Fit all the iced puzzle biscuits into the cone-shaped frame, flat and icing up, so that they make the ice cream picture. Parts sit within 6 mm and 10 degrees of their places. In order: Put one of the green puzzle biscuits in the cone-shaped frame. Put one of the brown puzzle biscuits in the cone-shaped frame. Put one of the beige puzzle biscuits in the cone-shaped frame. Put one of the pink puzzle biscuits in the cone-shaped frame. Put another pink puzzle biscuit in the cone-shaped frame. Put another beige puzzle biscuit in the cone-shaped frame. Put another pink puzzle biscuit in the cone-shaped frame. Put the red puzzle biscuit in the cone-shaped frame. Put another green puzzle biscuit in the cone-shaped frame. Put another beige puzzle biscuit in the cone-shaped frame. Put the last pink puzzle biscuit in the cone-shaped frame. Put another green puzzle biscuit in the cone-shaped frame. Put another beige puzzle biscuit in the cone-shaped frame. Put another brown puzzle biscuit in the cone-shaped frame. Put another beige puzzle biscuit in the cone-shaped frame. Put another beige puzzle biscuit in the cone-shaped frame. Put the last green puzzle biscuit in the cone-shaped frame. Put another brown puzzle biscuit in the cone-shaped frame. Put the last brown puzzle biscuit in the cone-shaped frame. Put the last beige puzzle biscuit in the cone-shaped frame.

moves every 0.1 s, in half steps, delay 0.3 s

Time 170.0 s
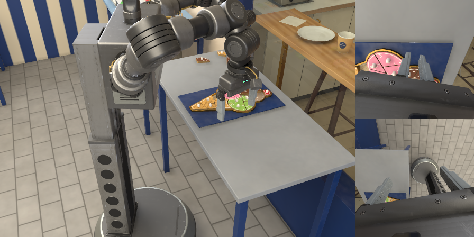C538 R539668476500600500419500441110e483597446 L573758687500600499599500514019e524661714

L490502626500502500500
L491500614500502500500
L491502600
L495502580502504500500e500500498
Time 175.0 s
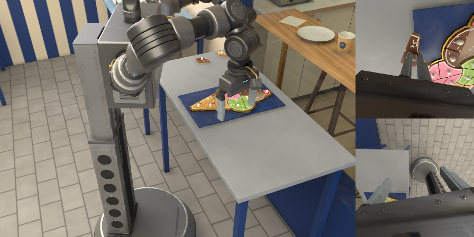C538 R539668476500600500419500441110e484596446 L577758682501600500490500401012e531656707

L513500408500580500500
L513500412500580500500
L511504420500576500500
L511506430500570500500
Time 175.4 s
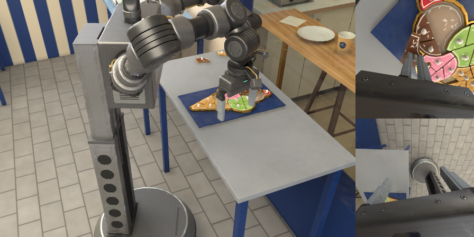C538 R539668476500600500419500441110e484596446 L580758664501600500439500420012e540655697

L507510444500558500500
L505512460500542500500
L504512474500526500500
L502508486498514500500
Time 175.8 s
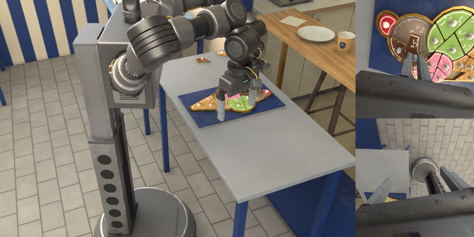C538 R539668476500600500419500441110e484596446 L582759650501600500410501457012e547655686

L500504492498508500500
L500502498
hold
hold
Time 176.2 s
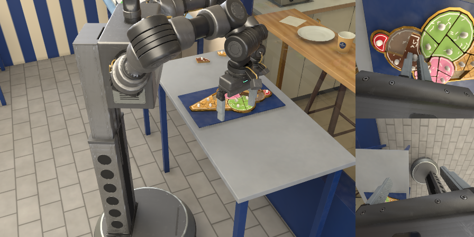C538 R539668476500600500419500441110e484596446 L583761646500600499405500469012e548656683

hold
L498504500
L498510500502500500500
L498518500
L498522500
L498526502
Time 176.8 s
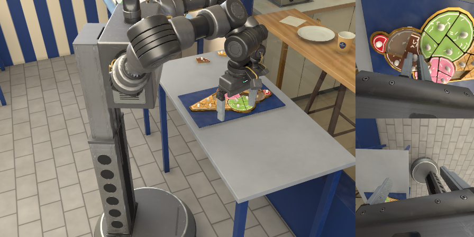C538 R539668476500600500419500441110e484596446 L583761646500600499405500469012e549656683

L498528502
L500522500
L502514500
L500506500
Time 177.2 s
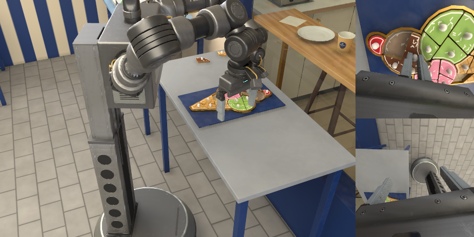C538 R539668476500600500419500441110e484596446 L582766646500600500405500470012e549660682

hold
hold
L500500500500500500507
hold
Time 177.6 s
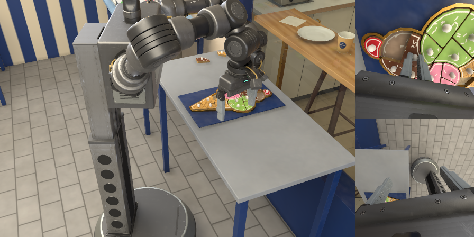C538 R539668476500600500419500441110e484596446 L582769646500600500405500470012e549661682

hold
hold
L500494500
L498484500
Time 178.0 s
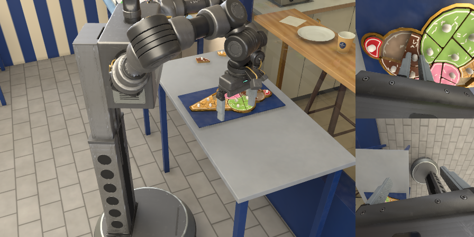C538 R539668476500600500419500441110e484596446 L582769646500600500405500470019e549661681

L496470504500498500500
L492462510500494500500
L486460524500488500500
L475464542500482500500
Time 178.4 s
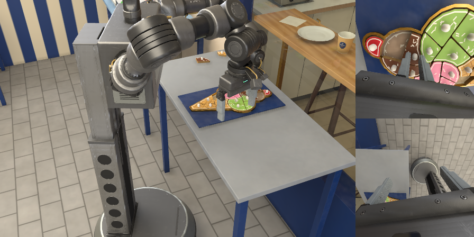C538 R539668476500600500419500441110e484596446 L582766646500600500405500469019e549659682

L463472564500472500500
L447482585498464500500
L437492603498456502500e423514603
L429496615500452500500
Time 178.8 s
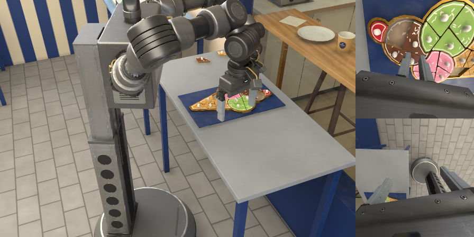C538 R539668475500600500419500441110e484596446 L578759653501600501409501458019e544655691

L426500621500450502500
L424500621500450500500
L426500621500450500500
L426500621500450500500
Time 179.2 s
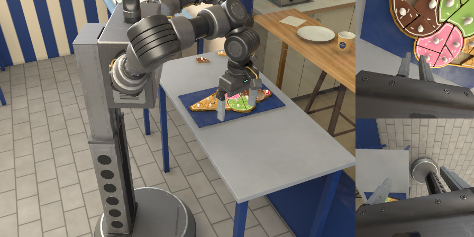C538 R539668476500600500419500441110e484596446 L565758675500600500426500433019e527657711

L426500621500450502500
L426500621500450502500
L428500621502450500500
L426500623502450500500
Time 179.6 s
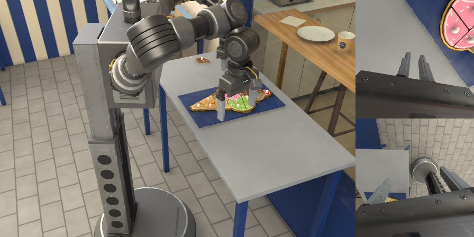C538 R538668476500600500419500441110e484596446 L550758698500600499453500412019e505659726

L428500619502450500500
L427500615500450500500
L435502603500452500500
L445502589500458500500
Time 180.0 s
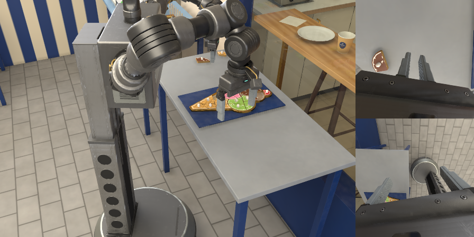C538 R538668476500600500419500441110e484596446 L536758722500600500485500401019e483661733

L457504571502466500500
L469504552502474500500
L480504536502482500500
L488502522500490500500
